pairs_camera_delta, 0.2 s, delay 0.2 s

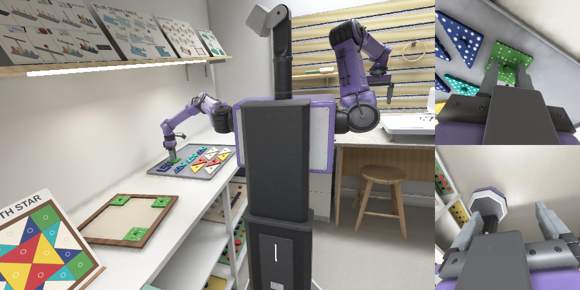R 730 -201 1113, 11 94 32, 91 3 -41, 94. L -282 82 1537, 11 94 32, 7 -33 94, 32. Base. Camera 564, -11 -94 -32

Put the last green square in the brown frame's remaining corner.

R: position x=+0 y=+0 z=+0 | L: position x=+0 y=-4 z=-1 grip=-32 | base forward=+0 left=+0 turn_left=+0.0
